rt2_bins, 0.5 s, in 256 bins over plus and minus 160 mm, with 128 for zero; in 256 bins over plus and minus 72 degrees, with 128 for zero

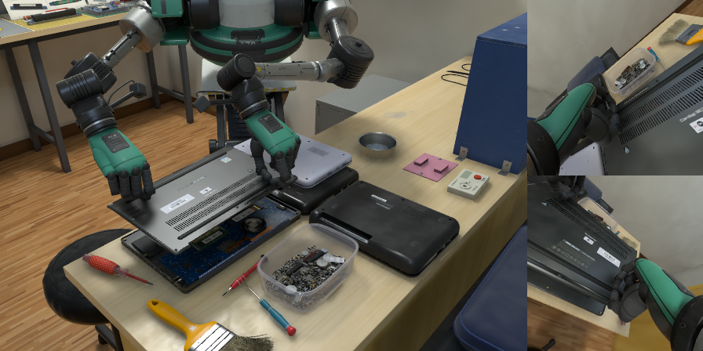R 673 -233 101, 2 2 -100, 76 64 2, 0, tips 18 36 107, 20 52 108, 6 46 62, -10 43 56, -22 42 51. L 645 19 101, 1 2 -100, -76 -65 -2, 0, tips 18 -37 106, 20 -54 108, 6 -45 62, -10 -43 56, -22 -42 51. Base. Camera 1418 -45 584, -86 5 -51, 7 100 -2

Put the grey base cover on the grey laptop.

0 123 128 110 129 127 127 255 128 128 128 128 128 128 128 128 128 128 128 128 128 128 128 125 134 109 127 127 128 254 128 128 128 128 128 128 128 128 128 128 128 128 128 128 128 128 128 128
